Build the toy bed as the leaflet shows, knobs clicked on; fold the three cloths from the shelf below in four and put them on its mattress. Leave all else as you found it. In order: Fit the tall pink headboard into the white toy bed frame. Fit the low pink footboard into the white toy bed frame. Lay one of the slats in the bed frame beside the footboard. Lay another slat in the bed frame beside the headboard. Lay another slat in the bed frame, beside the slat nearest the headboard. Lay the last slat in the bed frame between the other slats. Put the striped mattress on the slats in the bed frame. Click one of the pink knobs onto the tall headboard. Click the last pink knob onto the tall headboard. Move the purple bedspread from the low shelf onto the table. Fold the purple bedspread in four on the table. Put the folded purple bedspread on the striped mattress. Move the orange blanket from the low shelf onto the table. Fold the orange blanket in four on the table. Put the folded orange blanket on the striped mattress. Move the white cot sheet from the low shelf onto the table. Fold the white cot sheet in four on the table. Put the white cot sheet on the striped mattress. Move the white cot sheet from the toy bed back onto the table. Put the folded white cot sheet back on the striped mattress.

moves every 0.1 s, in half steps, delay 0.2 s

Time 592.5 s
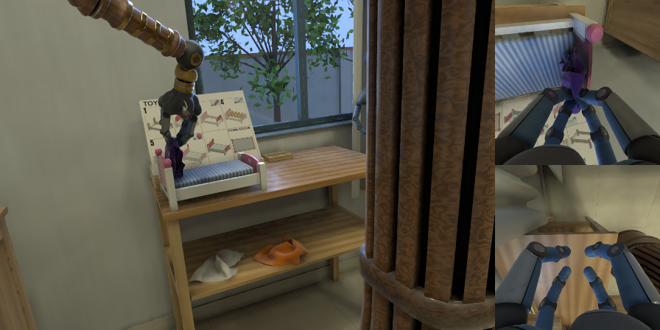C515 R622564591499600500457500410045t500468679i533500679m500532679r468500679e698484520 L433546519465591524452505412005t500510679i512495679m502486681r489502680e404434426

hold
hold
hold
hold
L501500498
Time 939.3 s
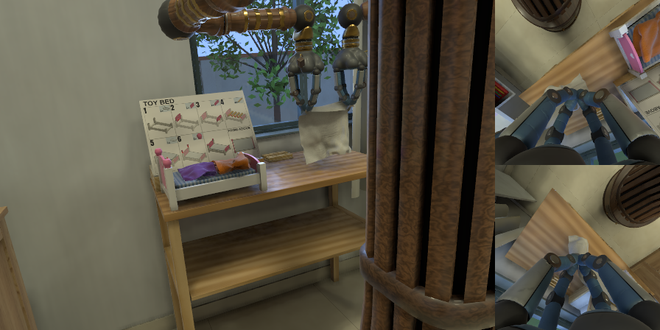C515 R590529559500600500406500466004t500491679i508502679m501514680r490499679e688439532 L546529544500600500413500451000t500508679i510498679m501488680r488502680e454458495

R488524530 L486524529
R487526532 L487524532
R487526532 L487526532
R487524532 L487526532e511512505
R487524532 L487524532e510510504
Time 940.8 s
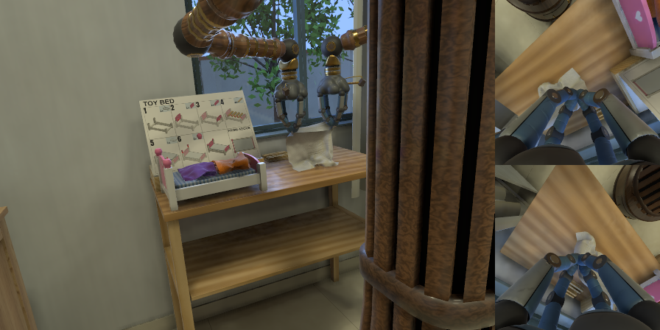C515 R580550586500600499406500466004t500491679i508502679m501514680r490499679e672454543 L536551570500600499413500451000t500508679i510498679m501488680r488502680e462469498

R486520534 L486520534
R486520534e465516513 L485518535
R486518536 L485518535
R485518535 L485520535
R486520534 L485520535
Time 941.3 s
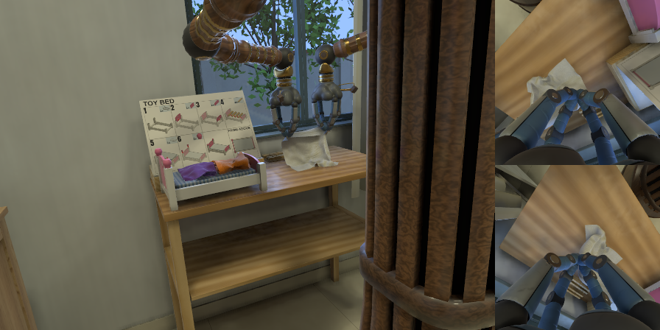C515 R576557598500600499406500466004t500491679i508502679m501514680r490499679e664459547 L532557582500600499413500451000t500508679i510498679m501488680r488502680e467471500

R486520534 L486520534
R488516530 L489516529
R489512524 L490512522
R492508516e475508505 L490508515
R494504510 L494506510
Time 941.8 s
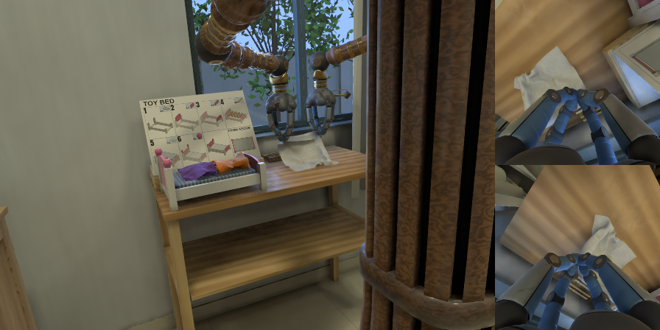C515 R573563608500600499406500466004t500491679i508502679m501514680r490499679e655464549 L528563592501600499413500451000t500508679i510498679m501488680r488502680e475475503

R497500505
L498500499
L499498497502500501500
hold
hold
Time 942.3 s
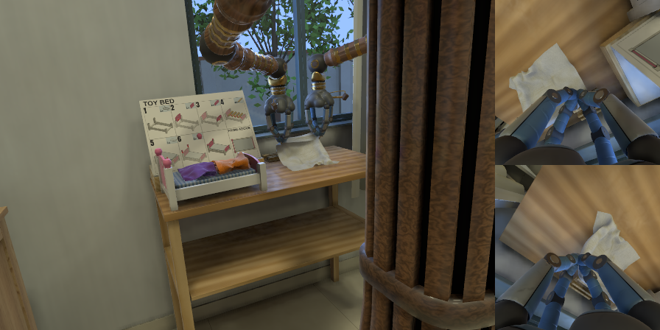C515 R571564610500600500406500466004t500491679i508502679m501514680r490499679e652465550 L527565594500600499413500450000t500508679i510498679m501488680r488502680e478476503

hold
R499498497
hold
hold
hold
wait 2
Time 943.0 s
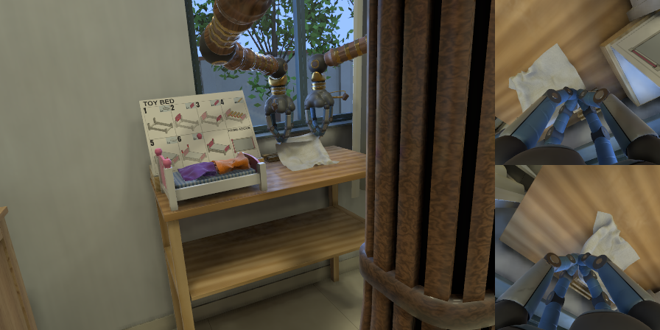C515 R571564610500600500406500466004t500491679i508502679m501514680r490499679e652464550 L527564594500600500413500451000t500508679i510498679m501488680r488502680e478476503

hold
hold
hold
hold
hold
hold
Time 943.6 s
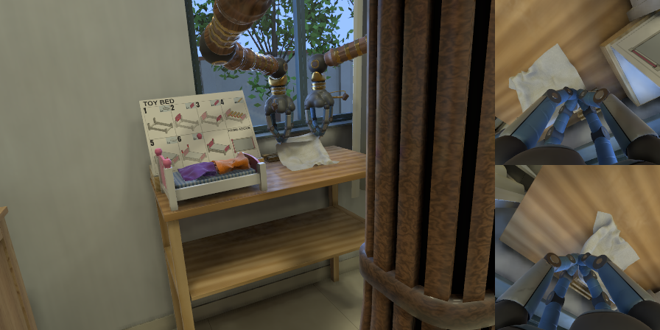C515 R571564610500600500406500466004t500491679i508502679m501514680r490499679e652464550 L527564594500600500413500451000t500508679i510498679m501488680r488502680e478476503

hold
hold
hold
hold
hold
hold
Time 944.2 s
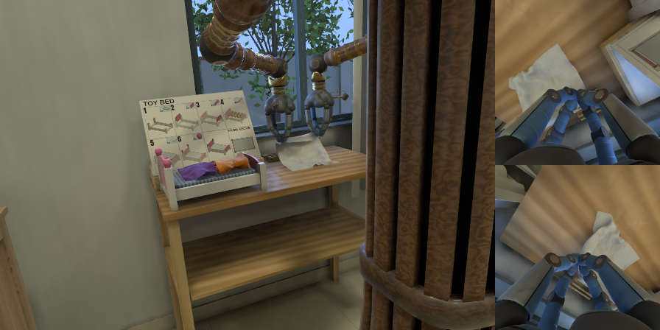C515 R571564610500600500406500466004t500491679i508502679m501514680r490499679e652464550 L527564594500600500413500451000t500508679i510498679m501488680r488502680e478476503

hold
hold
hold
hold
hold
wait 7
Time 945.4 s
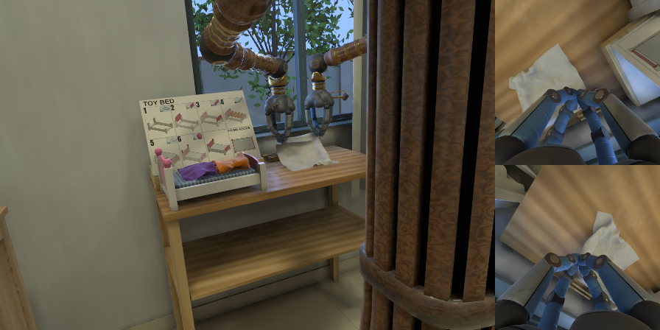C515 R571564610500600500406500466004t500491679i508502679m501514680r490499679e652464550 L527564594500600500413500451000t500508679i510498679m501488680r488502680e478476503

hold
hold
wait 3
R501498498
R504498500
R507498500
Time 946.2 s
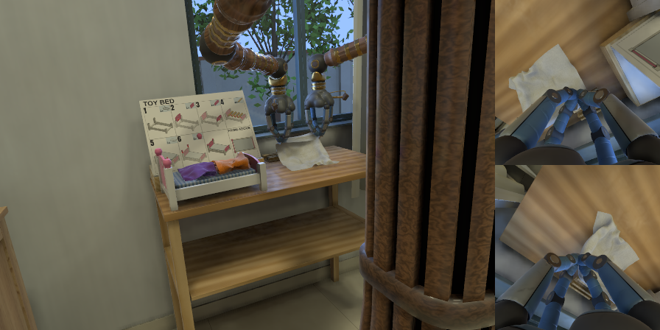C515 R572564610500600500406500466004t500491679i508502679m501514680r490499679e652464550 L527564594500600500413500451000t500508679i510498679m501488680r488502680e478476503

R507496500
R507496500
R509498501
R509498501
R509498501
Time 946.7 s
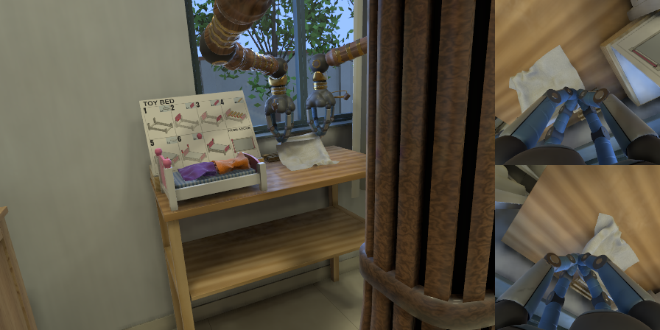C515 R573564611500600500406500466004t500491679i508502679m501514680r490499679e654465550 L528564594500600500413500451000t500508678i510498679m501488680r488502680e478476503

R509498501
R509498501
R509496501
R498498496 L498498496
L498498496t500480487
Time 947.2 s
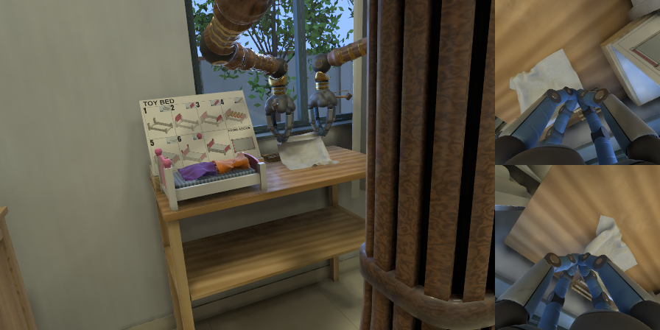C515 R575564612500600500406500466004t500491679i508502679m502514680r489499679e655465549 L528564594500600500413500451001t500508678i510498679m501488680r488501680e478476503

hold
hold
hold
hold
hold
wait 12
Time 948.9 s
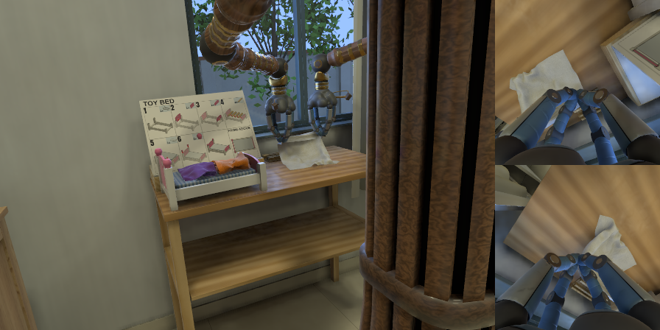C515 R575564611500600500406500466004t500491679i508502679m502514680r489499679e655465549 L528564594500600500413500451000t500508679i510498679m501488680r488501680e478476503

hold
hold
hold
hold
hold
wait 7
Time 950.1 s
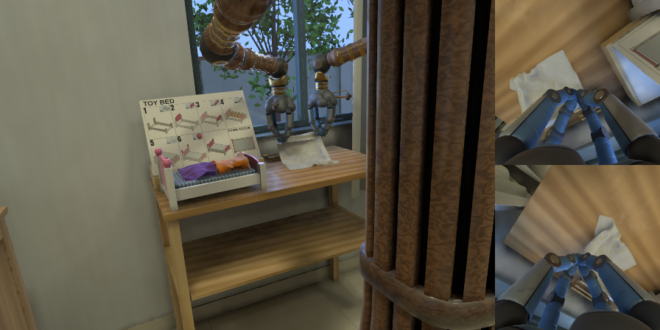C515 R575564611500600500406500466004t500491679i508502679m502514680r489499679e655465549 L528564594500600500413500451000t500508679i510498679m501488680r488501680e478476503

hold
hold
hold
hold
hold
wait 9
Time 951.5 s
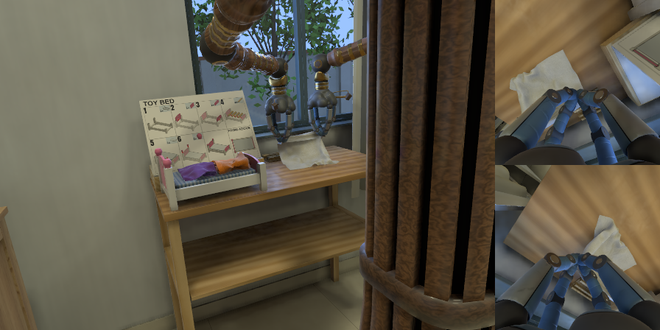C515 R575564611500600500406500466004t500491679i508502679m502514680r489499679e655465549 L528564594500600500413500451000t500508679i510498679m501488680r488501680e478476503

hold
hold
hold
hold
Rr531501478
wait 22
R498500499 L497502498
R497506501 L496506500
R494512501 L494512501
R493518503 L493518503
R492524505 L495524504
R492526505 L494526506
R492528505 L492528505
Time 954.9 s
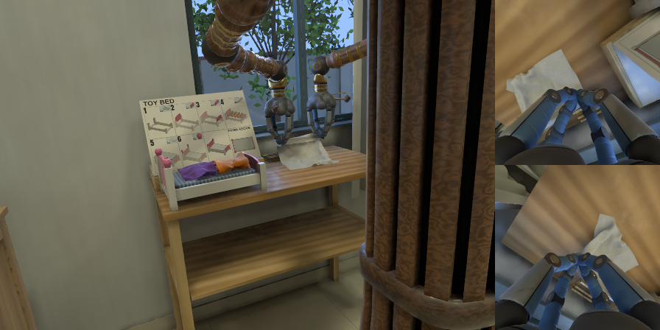C515 R574567612500600500406500466004t500491679i508502679m502514680r489499679e653467550 L527568595500600500413500451000t500508679i510498679m501488680r488501680e480477504

R492528505 L494528506
R494528506e476522501 L497528505
R496528507e476518501 L495526504
R495524504e475516503 L496524502
R496520502 L497520501
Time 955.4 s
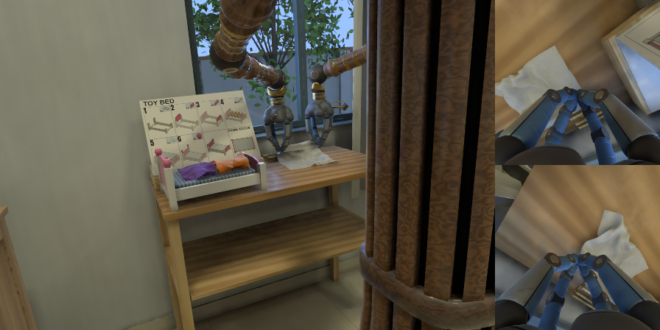C515 R572576615500600500406500466004t500491679i508502679m502514680r489499679e648473550 L526576598500600499413500451000t500508679i510498679m501488680r488501680e486482504

R499514502 L497512501
R498508499 L497508501
R498502499
hold
hold
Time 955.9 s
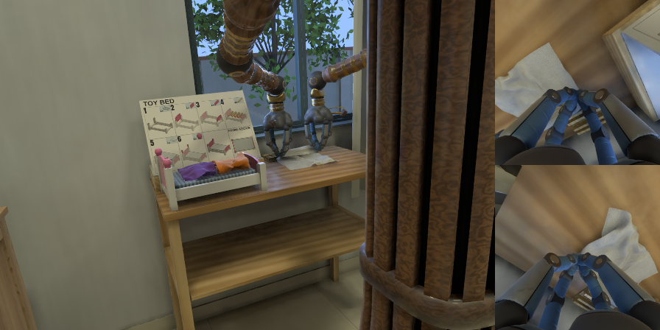C515 R571581616500600500406500466004t500491679i507502679m502514680r489499679e645475550 L525581600500600500413500450000t500508679i510498679m501488680r488501680e490484504

hold
hold
hold
R501496498 L500496493
hold
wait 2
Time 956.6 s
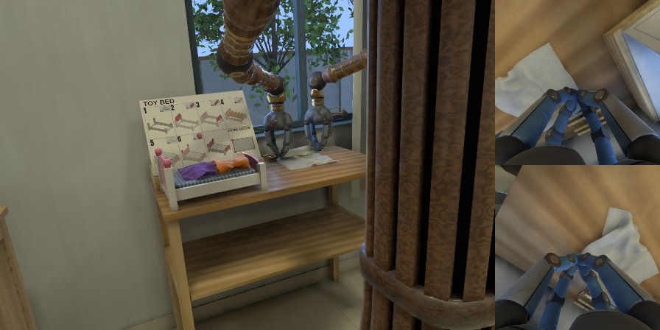C515 R572581616500600500406500466004t500491679i507502679m502514680r489499679e645475550 L526581599500600500413500451000t500508679i510498679m501488680r488501680e489484504

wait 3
Li470502478
Rt500514490i480498485m498476484r522501484 Lt500487491i478502484m499523484r523499484
Rt500496497i501498494m498496493r500501495 Lt500506498i499502494m499502494r502499494
Rt500482500i522499502m498515499r480501501 Lt500516500i518502500m499483501r482499501
Rt500482501i524499503m499518501r479501501 Lt500519502i520501501m499481501r481498501
Rt500485502i518500503m500517503r482501502 Lt500517502i517500503m500483502r483499502
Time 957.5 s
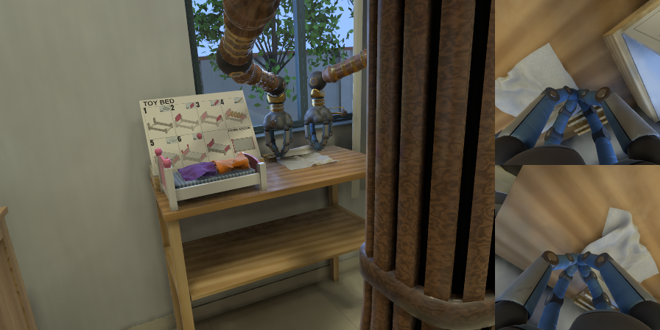C515 R572581616500600500406500466007t500487677i510500676m501514677r488499677e645475550 L526581599500600500413500451004t500511677i511499677m500487677r486502678e489484504

Rt500494500m500507501r493500500 Lm500493500r493500500
Rr499500500 Li503500500r498500500
Lt500501500
hold
R501496498 L498496496
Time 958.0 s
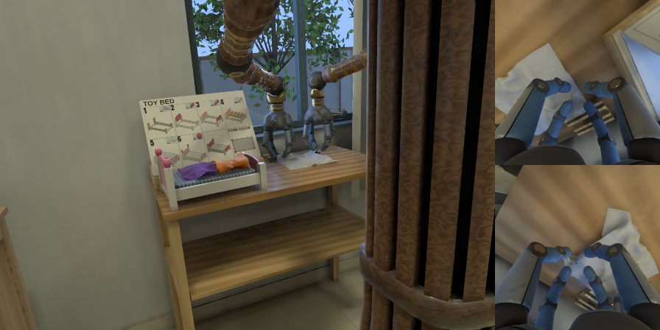C515 R572581616500600500406500466042t500469679i530500679m500531679r469500679e645475550 L525581599500600500413500450042t500531679i530500679m500469679r469500679e489484504

hold
L498496496
hold
R501496498 L498496496
hold
R501496498 L498496496
hold
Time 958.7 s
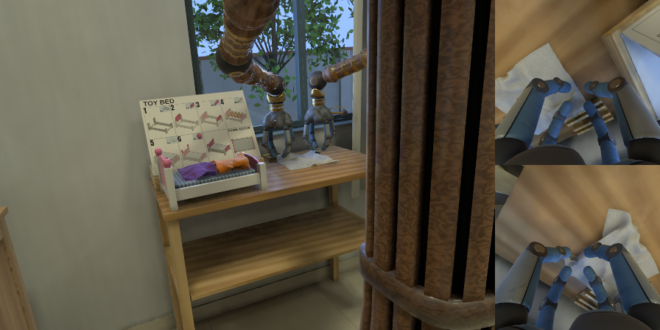C515 R572581616500600500406500466042t500469679i530500679m500531679r469500679e645475550 L525581599500600500413500450042t500531679i530500679m500469679r469500679e489484504

R501496498 L498496496
hold
hold
L498498496
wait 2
R502490497 L499492494
R503480495 L498484492
R504468493 L498476492
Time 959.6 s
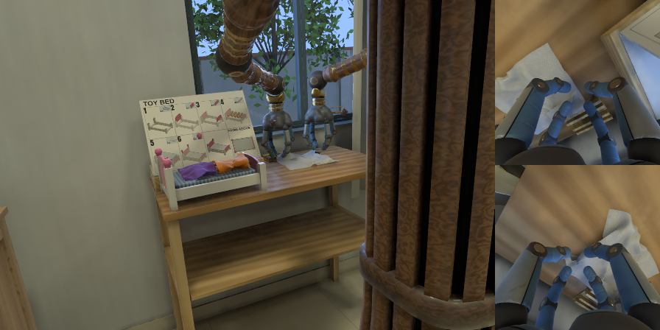C515 R572581617500600500406500466042t500469679i530500679m500531679r469500679e646475550 L525581599500600500413500450042t500531679i530500679m500469679r469500679e489484504

R505462489 L499472490
R507460485500496500500 L500466488e492482502
R510464478500492500500 L500464486e487480501
R512478470500486500500 L502470478e484488499
R515492462500482500500 L507480471
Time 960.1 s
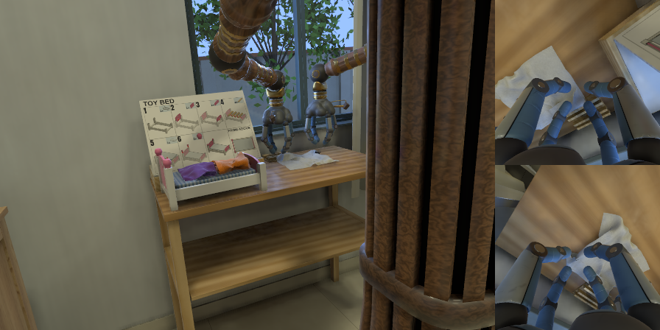C515 R574573615500600500406500465042t500469679i530500679m500531679r469500679e650471550 L525575598500600500413500450042t500531679i530500679m500469679r469500679e483481504

R518496461498480499500e524496492 L507488467
R516498460497478501500e520494494 L510494462
R516500460499478502500 L510498459
R517502459500480500500 L511502457
R517500459498480499500 L511502457
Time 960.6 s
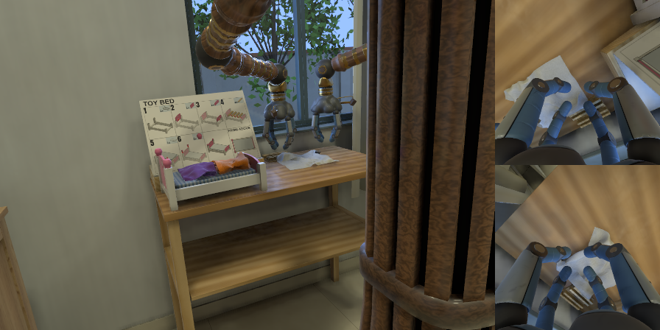C515 R578570606500600500414500450042t500469679i530500679m500531679r469500679e660467547 L527570590500600500413500450042t500531679i530500679m500469679r469500679e474479501

R516500460498480499500 L510500459
R514500466500482500500 L509500463
R511500471500486500500e512496496 L508500469e492500495
R508498477500490500500 L505500477
R506498483498492499500 L502498485
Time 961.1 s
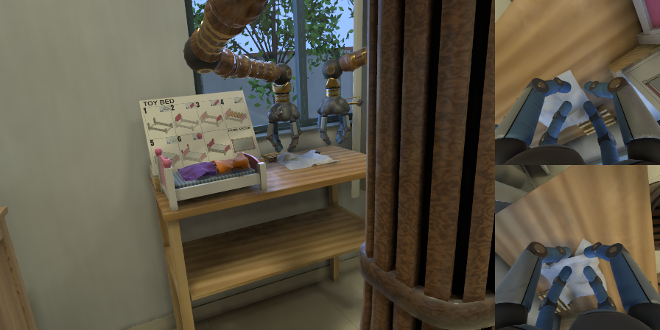C515 R583571596500600501425500434042t500469679i530500679m500531679r469500679e668467544 L530571580500600500413500450042t500531679i530500679m500469679r469500679e467481498

R504498490 L499498490
hold
R499498497500500500500 L499498497
hold
hold
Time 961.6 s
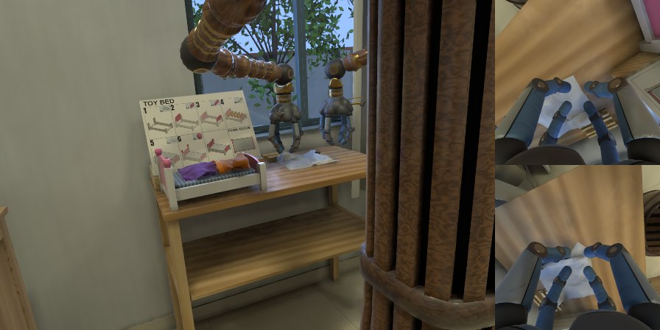C515 R585571592500600500429500430042t500469679i530500679m500531679r469500679e670466543 L531571577500600500413500450042t500531679i530500679m500469679r469500679e465480497

hold
hold
L498498499
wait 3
R498500499500498500500t500501500i497500499m500499499r502500499 L500502496500502500500
R497502498500496500500t500505498i492500497m500493497r508500497 L502504497500506500500
R497506498500494500500t500501500i498500499m500499500r502500499 L502508497501508498500
